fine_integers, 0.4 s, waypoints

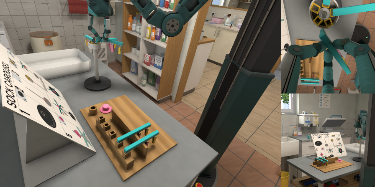R 570 17 267, 3 -5 -100, -96 -29 -1, 11, tips 0 -12 151, 16 9 153, -9 5 152. Base. Camera 378 701 449, -1 -83 -56, -99 -5 9
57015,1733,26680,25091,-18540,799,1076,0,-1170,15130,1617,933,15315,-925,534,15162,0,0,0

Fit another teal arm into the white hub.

57479,-77,27233,24139,-18782,184,0,0,-790,14926,595,278,14795,-250,149,14787,102,0,-1
